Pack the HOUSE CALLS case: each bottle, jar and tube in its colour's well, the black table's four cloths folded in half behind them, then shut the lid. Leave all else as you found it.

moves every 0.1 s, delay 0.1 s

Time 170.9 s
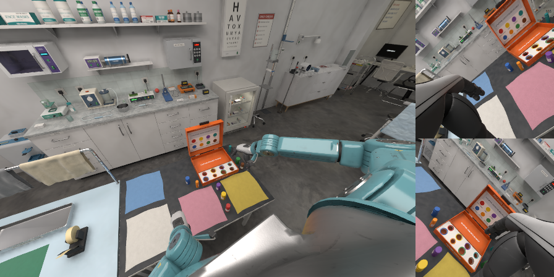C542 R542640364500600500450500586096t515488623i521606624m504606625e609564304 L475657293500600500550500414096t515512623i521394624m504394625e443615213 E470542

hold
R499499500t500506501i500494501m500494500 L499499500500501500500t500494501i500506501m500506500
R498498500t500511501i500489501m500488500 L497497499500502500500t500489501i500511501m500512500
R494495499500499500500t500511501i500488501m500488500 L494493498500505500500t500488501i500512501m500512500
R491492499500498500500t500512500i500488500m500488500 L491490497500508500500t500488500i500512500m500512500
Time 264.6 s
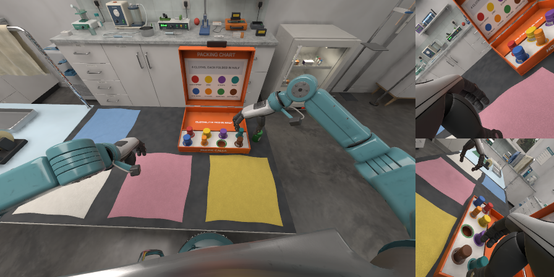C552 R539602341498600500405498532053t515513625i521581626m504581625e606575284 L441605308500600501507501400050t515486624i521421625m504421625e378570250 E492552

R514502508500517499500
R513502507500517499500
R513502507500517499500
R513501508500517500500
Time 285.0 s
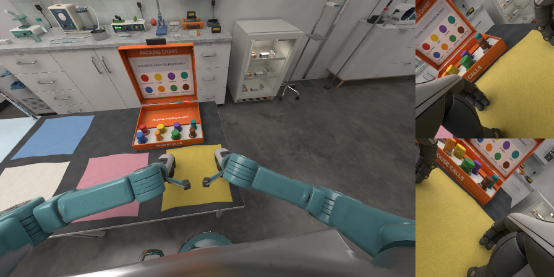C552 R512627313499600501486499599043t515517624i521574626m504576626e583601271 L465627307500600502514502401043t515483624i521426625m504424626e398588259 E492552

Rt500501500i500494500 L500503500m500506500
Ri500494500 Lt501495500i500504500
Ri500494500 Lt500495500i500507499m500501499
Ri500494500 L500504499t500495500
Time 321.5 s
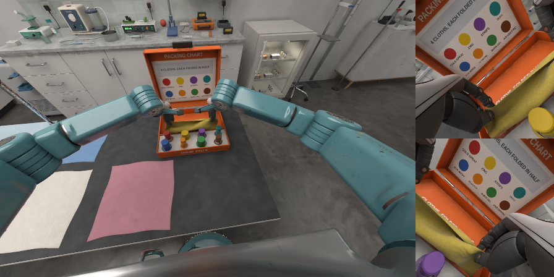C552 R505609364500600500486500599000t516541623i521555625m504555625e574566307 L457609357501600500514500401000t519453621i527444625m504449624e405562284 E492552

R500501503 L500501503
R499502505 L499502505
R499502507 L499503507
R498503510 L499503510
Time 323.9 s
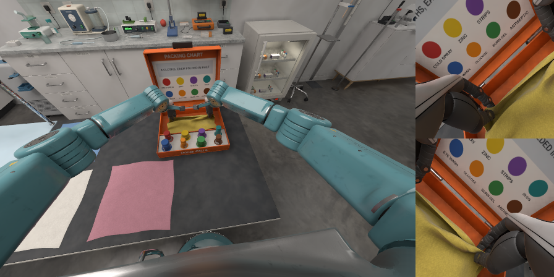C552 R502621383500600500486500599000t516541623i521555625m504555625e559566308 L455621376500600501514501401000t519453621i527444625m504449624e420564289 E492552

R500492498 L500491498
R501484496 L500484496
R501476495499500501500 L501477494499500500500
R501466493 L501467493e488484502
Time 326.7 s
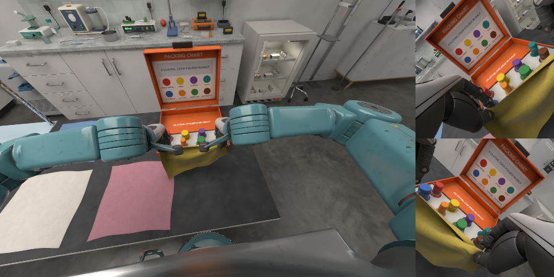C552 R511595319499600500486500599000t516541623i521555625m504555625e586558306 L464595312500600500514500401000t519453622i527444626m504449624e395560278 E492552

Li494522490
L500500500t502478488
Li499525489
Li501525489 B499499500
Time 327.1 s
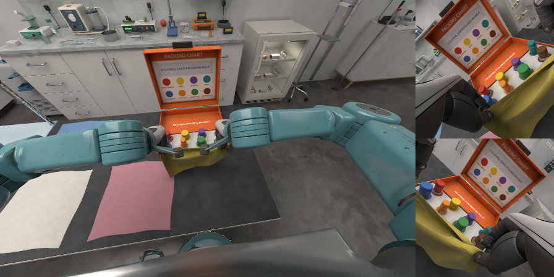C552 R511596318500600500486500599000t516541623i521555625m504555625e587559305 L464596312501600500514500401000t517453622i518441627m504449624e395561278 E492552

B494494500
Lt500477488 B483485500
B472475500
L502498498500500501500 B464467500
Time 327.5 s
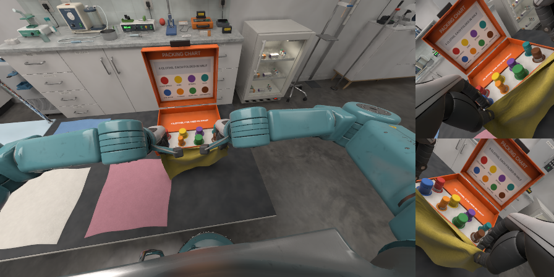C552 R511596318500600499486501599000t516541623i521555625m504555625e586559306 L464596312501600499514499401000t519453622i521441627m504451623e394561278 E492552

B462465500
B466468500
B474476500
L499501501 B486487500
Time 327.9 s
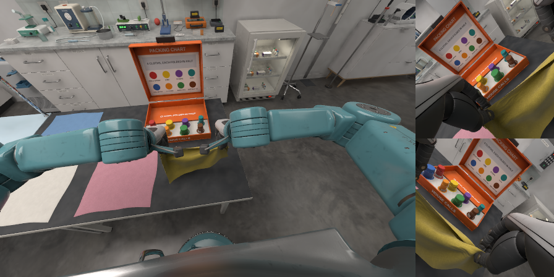C552 R511596319499600500486500599000t516541623i521555625m504555625e585559307 L464596312500600500514500401000t519453622i521441627m504451623e393561280 E492552

hold
hold
hold
hold
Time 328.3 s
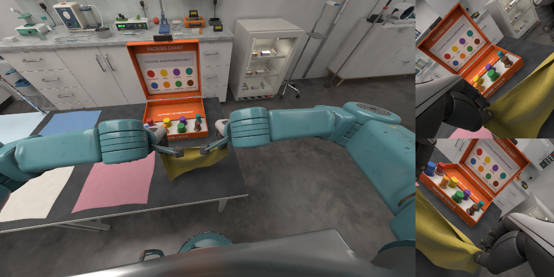C552 R511596318500600499486501599000t516541623i521555625m504555625e587559305 L464596312500600499514499401000t519452622i521441627m504451623e396561278 E492552

hold
hold
hold
hold
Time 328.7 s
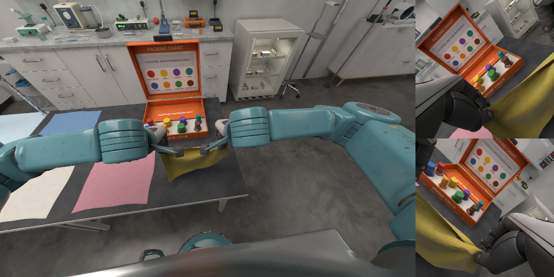C552 R511596318500600499486500599000t516541623i521555625m504555625e587559305 L464596312500600500514499401000t518452622i521441627m504451623e396561278 E492552

hold
hold
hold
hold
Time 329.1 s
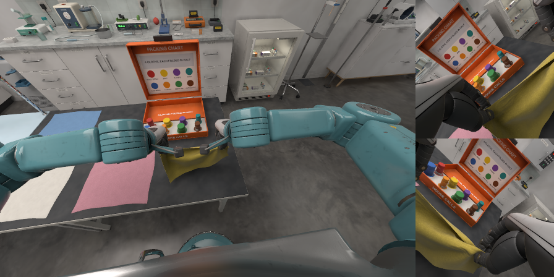C552 R511596319500600500486500599000t516541623i521555625m504555625e587559305 L464596312500600499514499401000t519452622i521440627m504451623e396561278 E492552

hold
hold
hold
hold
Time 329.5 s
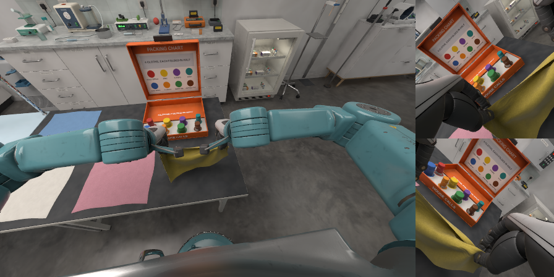C552 R511596319500600500486500599000t516541623i521555625m504555625e587559305 L464596312500600499514499401000t518452622i521441627m504451623e396561278 E492552

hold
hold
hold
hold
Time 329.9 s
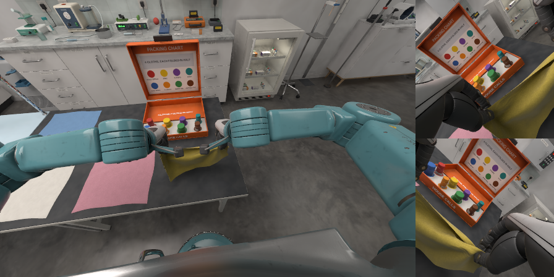C552 R511596319500600500486500599000t516541623i521555625m504555625e587559305 L464596312500600499514499401000t518452622i521441627m504451623e396561278 E492552

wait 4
R500501501 L500501501
R500502502 L500502502
R500504503 L499504503
R499506505 L499506505
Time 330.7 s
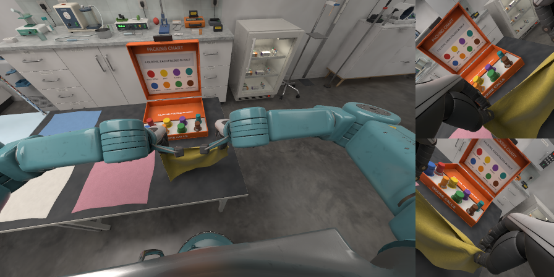C552 R511597319500600500486500599000t516541623i521555625m504555625e587559305 L464597312500600499514499401000t518452622i521441627m504451623e396561278 E492552

R499508507 L499508507
R499510509 L499510508
R499511509 L498511509
R499511509 L498511509
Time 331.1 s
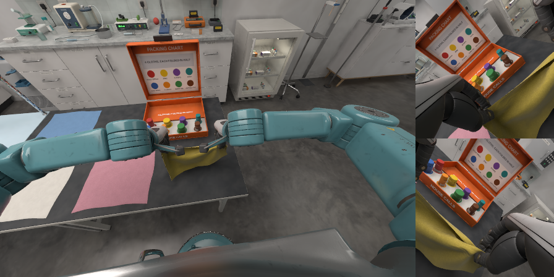C552 R511601322500600499486501599000t516541623i521555625m504555625e587560305 L463600315500600499514499401000t518452622i521441627m504451623e395562277 E492552

R499511509 L499511509
R499511509 L499511509501500500500
R499511508 L499512508
R499512506501500500500 L499512506
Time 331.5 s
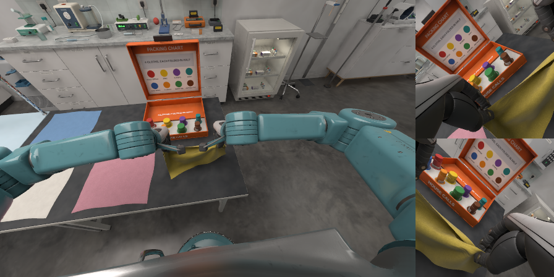C552 R510605326500600499486501599000t516541623i521555625m504555625e587562304 L463605319500600500514500401000t518452622i521441627m504451623e395564276 E492552

R500512502 L500511502
R500510498 L501511498
R501508493 L501509493
R501506489 L501506489
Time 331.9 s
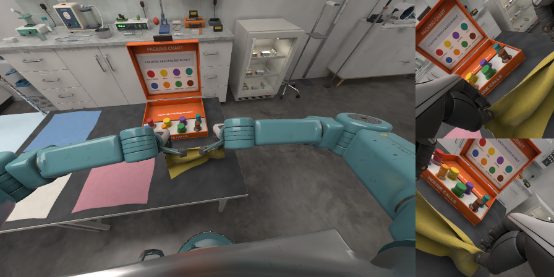C552 R510610326500600500486500599000t516541623i521555625m504555625e587564303 L463610320500600500514500401000t518452622i521441627m504451623e396566275 E492552

R502505487 L501505487
R502505487e501502499 L502505487e499502498
R502507488 L502507488
R502509489 L501508489
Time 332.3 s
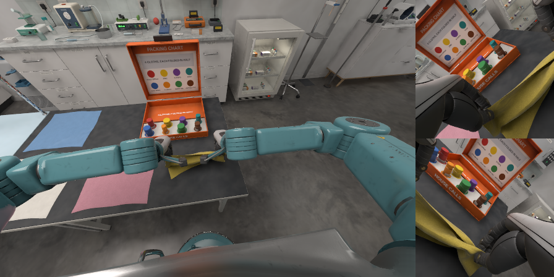C552 R511612321500600500486500599000t516541623i521555625m504555625e588566302 L464612314500600500514500401000t518452622i521441627m504451623e395568274 E492552

R501511490 L501510490
R501511491 L501511491
R501510491 L501512491
R502510490 L501511491
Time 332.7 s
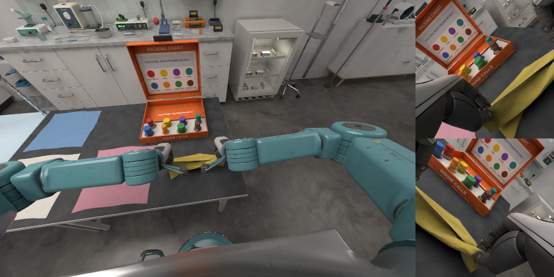C552 R511617317500600500486500599000t516541623i521555625m504555625e588569301 L464616310500600500514500401000t518452622i521441627m504451623e395570272 E492552

R502510491 L502511490
R501511491 L501510491
R501509492 L501509492
R501507493 L501507493
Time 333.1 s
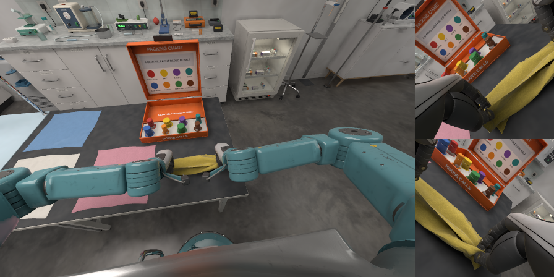C552 R512621313500600500486500599000t516541623i521555625m504555625e588572299 L465621306500600500514500401000t518452622i521441627m504451623e395573271 E492552

R501505496 L501504496
R500503498 L500503498
R500501499 L500502499
hold
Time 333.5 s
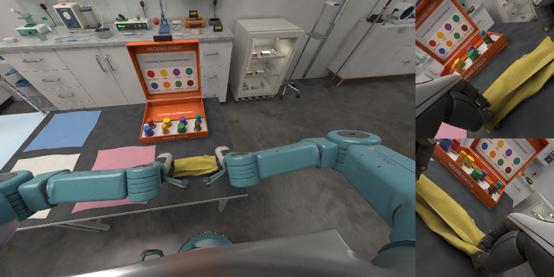C552 R512623311500600500486500599000t516541623i521555625m504555625e588573298 L465623305500600500514500401000t518452622i521441627m504451623e395575270 E492552

hold
hold
Rt502523489i499482492m501492496 Lt500482490i499523490m501504497
Rt500508496i499494497m501501498 Lt498497497i500510495m500495500
Rt498491501i499509500m501510500 Lt498515502i502495499m500487502
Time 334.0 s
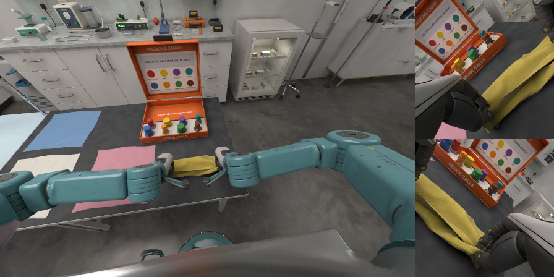C552 R512623311500600500486500599000t518540623i526553625m504555625e588573298 L465623305500600500514500401000t517453622i517441627m504451623e396575269 E492552

Rt497485501i497514500m500513500 Lt497522503i503490500m500481503
Rt498483502i498515501m500512501 Lt496524503i501490499m500483502
Rt499490501i498508501m500506501 Lt499512501i500494499m500492500
Rt500497500m500501500 Li500499500m500498500
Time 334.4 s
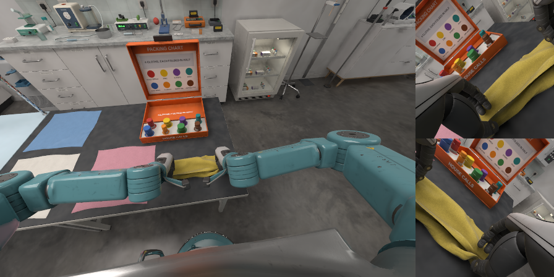C552 R512623311500600500486500599027t515526624i522568625m504568625e588573298 L465623305500600500514500401027t515474624i521432625m504432625e396575269 E492552

Ri500499500 Lt500499500
Lt500499500
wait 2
R500498500 L500498500
R500496500 L500495500
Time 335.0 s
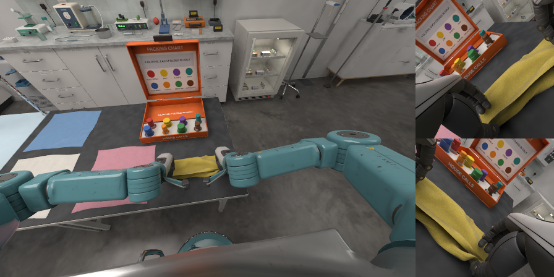C552 R512623311500600500486500599028t515525624i521568626m504568625e588573298 L465623305500600500514500401028t515475624i521432626m504431625e395575269 E492552

R500492500 L500491500
R500487500e499492505 L500487500e500492505
R500483502 L500483501
R499482505 L500482504
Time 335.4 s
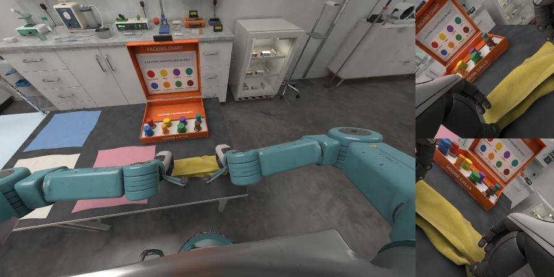C552 R512618311500600500486500599028t515525624i521568626m504568625e588572299 L465618305500600500514500401028t515475624i521432626m504431625e395574271 E492552

R498487511 L499487511
R497493517 L497492518
R497497522 L496496522
R497497523 L497497523
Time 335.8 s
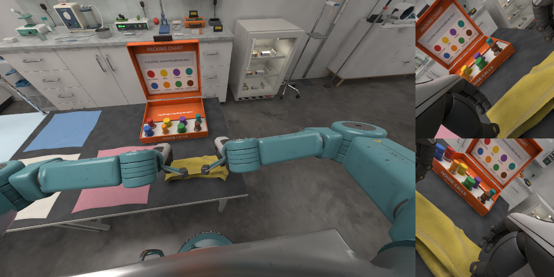C552 R511614317500600500486500599028t515525624i521568626m504568625e588569301 L464614310500600500514500401028t515475624i521432626m504431625e395570273 E492552

R498498520 L498498520
R498498515500500500500 L498498515
R498499510 L498499510e499495503
R499500506e499495503 L499500506
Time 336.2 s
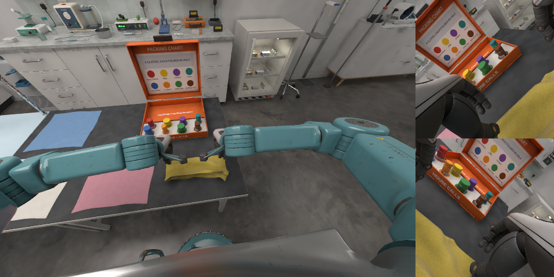C552 R510613325500600500486500599028t515525624i521568626m504568625e587567302 L463613318500600500514500401028t515475624i521432626m504431625e395568274 E492552

R500500503e500496502 L500500503
hold
hold
R499501500t500502500i500497500m500497500 L499500501t500498500i500504500m500503500
R498503500t500504500i500494500m500495500 Lt500496500i500506500m500505500
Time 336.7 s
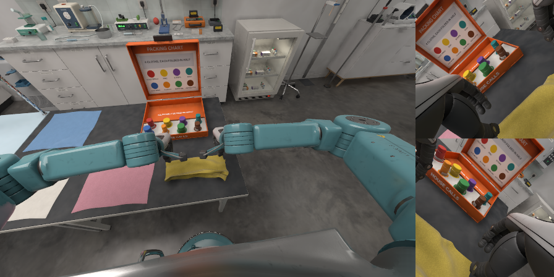C552 R510613326500600500486500599028t515525624i521568626m504568625e587565303 L463612319500600500514500401028t515475624i521432626m504431625e395567275 E492552

R496505501t500504500 L498501503t500496500i500507500m500505500
R494507501t500504500i500494500m500495500 L497502504t500496501i500507500m500505500
R492509501t500504500i500494500m500495500 L496502505t500496500i500507499m500505500
R490511501i500494500m500495500 L496502506t500496500i500507500m500505500
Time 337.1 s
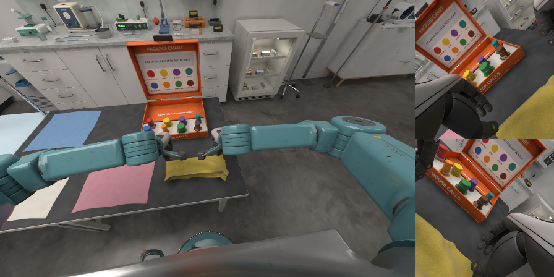C552 R508614326500600500486500599018t515529624i521562626m504563625e586567303 L462613320500600500514500401018t515471624i521439626m504437625e395567274 E492552

R490512501t500504500i500494500m500495500 L495503507t500494500i500506500m500505500
R492513501t500504500i500494500m500495500 L495503508t500495500i500506500m500505500
R494514501t500504500i500494499m500495500 L495503507t500495500m500506500
R496514501t500504500m500495500 L496502507t500494500m500506500
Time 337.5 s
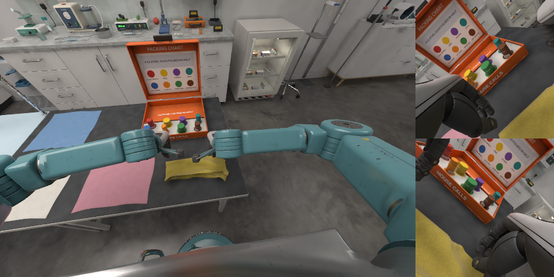C552 R505620326500600500486500599007t516534624i521555626m504557625e582570303 L460614323500600500514500401005t515465625i521447626m504443626e394567274 E492552

R499513500t500504500m500495500 L496502506t500495500
R500510500t499504500i500499500 L497501505t500495500
R500507500t499504500 L498501503t501492497i500506497m500503498
R500504500t500505500 L499501502t501484493i499511495m500506497
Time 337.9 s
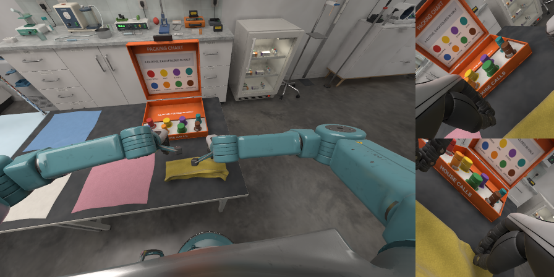C552 R504625327500600500486500599000t515538624i521551625m504551626e581572302 L459615325500600500514500401000t515460625i521449626m504449626e394567273 E492552

R500502500t500503499i499498499m500499499 Lt502481492i499513494m500506497
Rt501513496i499491497m500496498 Lt502488496i499509497m500503499
Rt502516494i499489496m500495498 Lt501498499i499503499m500499500
Rt501507497i500494498m500498499 Lt500500499i499502499
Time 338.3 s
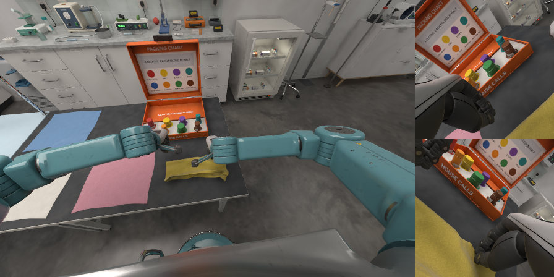C552 R504626327500600500486500599000t515541624i521551625m504550625e581573301 L458615326500600500514500401000t515456623i522450625m504452624e393567273 E492552

Rt501502499i499498499m500501500
Ri499498499
R500500500m501500500
R500501500t501503499m500499500
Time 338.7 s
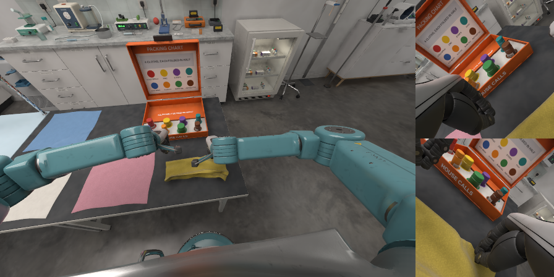C552 R504626327500600500486500599000t515541624i521551626m504550625e581573301 L458615326500600500514500401000t515459623i522449625m504451624e394567273 E492552

R500502500
R500502500
R500502500t501508498i500493498m500496499
R500502500t503519492i498486494m501492497
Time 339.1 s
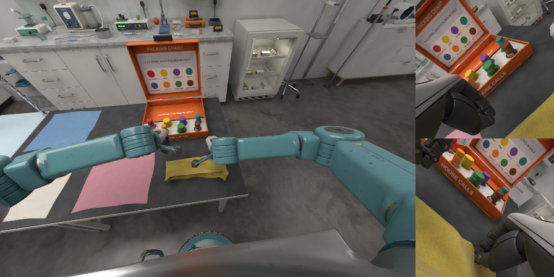C552 R504627327500600500486500599000t515541624i521551625m504549625e581573301 L458615326500600500514500401000t515459623i522449625m504451624e394567273 E492552

R500502500t504529486i497479490m501489495
R500502500t505529485i498479489
hold
hold
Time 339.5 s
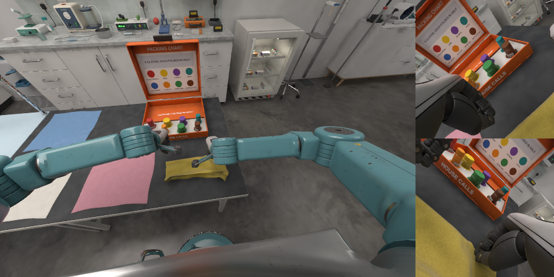C552 R504627327500600500486500599000t514544623i521549625m505546625e581573301 L458615326500600500514500401000t515459623i522449625m504451624e393567273 E492552

Ri497480490m500492495
R499502504
R498502509t504527486
R498501512
R498501513m500492495
R499501513
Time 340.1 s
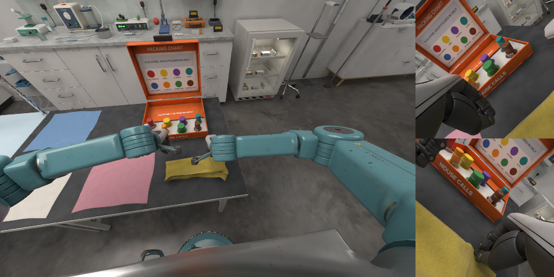C552 R503627329500600500486500599000t514544623i522548625m506546624e580573302 L458615326500600500514500401000t515459623i522449625m504451624e394567273 E492552

R499501513
R498501513t506527487m502492496
R498501513i497480490
R498501512
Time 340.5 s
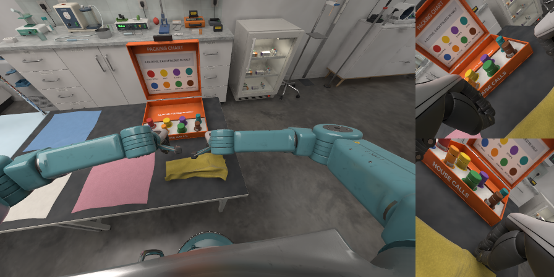C552 R502627335500600500486500599000t514545623i522548625m504545624e579572302 L458615326500600500514500401000t515459623i522449625m504451624e393567273 E492552

R498502512t504528486m499492495 Lt501496500
R499502513
R499502513m499492495 Li499503499
R499501512i497479489
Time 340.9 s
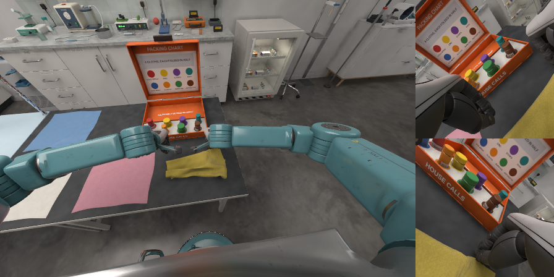C552 R502627340500600500486500599000t514545623i521549625m504544624e578572303 L458615326500600500514500401000t515459624i522449625m504451624e394567273 E492552

R499501512
R499501508 Lt500498499i500503499
hold
hold
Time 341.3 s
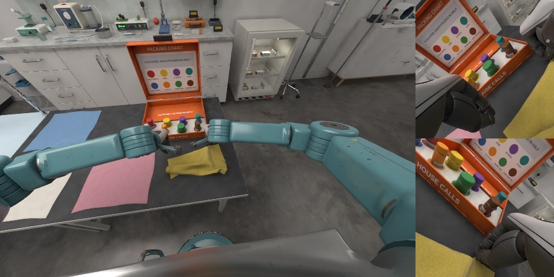C552 R501627344500600500486500599000t515546623i522549625m505545624e577571304 L458615326500600500514500401000t515458624i521449626m504450624e394567273 E492552

hold
L500501499
L501503498
L502505496
L503507494
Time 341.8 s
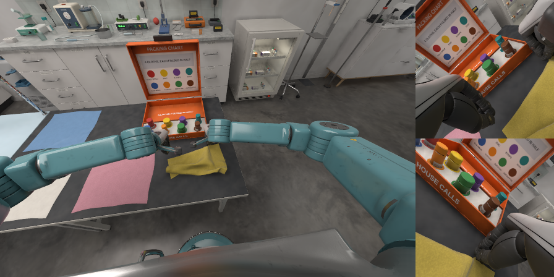C552 R501627344500600500486500599000t515546623i522549625m505545624e576571304 L459616325500600500514500401000t515459624i522449625m504450624e394567273 E492552

L504510493
L505512492
L505514493t501497499i499503499
L503515496
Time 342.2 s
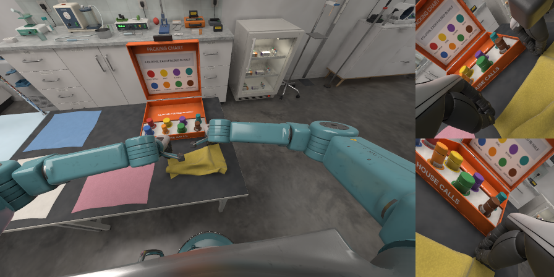C552 R501627344500600500486500599000t515546623i522549625m505545624e576571304 L460620322500600500514500401000t515459624i522449625m504450624e394570272 E492552

L501514498e501503498
L500512499
L500508501i499506498
L500505500t502486495i499513495m501504499
